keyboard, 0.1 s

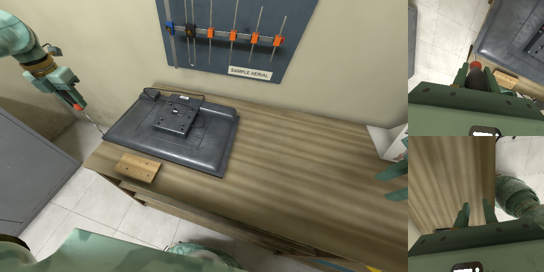R 370 295 100, -1 100 0, -20 -1 -98, 30. L -438 340 399, 3 100 3, 99 -2 -11, 35. Base. Head 11 53. Camera 1263, 0 80 60, 100 0 0

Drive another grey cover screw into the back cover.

L> f1 q13 x35
